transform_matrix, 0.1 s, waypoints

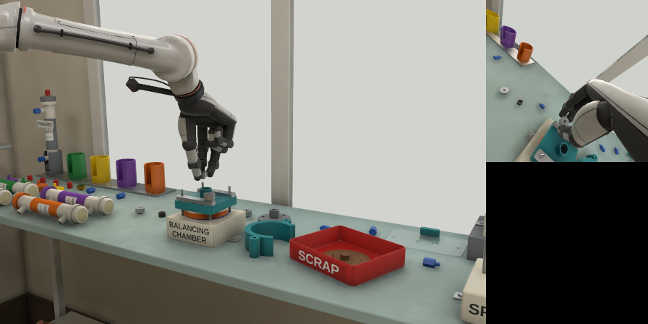R 584 -323 141, 2 -1 -100, 100 3 2, 15, tips 21 47 176, 34 84 178, 9 84 178, -14 60 80, -31 59 72. Camera -392 -882 375, 89 41 -19, 42 -91 -1
matrix: -0.029 0.999 0.020 0.584 1.000 0.029 -0.007 -0.323 -0.007 0.020 -1.000 0.141; gripper: 0.015; thumb: 0.021 0.047 0.176; index: 0.034 0.084 0.178; middle: 0.009 0.084 0.178; ring: -0.014 0.060 0.080; little: -0.031 0.059 0.072

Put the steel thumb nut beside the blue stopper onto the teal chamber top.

matrix: -0.032 0.999 0.005 0.585 0.999 0.032 -0.003 -0.322 -0.003 0.005 -1.000 0.140; gripper: 0.001; thumb: 0.022 0.057 0.174; index: 0.033 0.079 0.176; middle: 0.009 0.079 0.176; ring: -0.015 0.060 0.080; little: -0.030 0.059 0.072
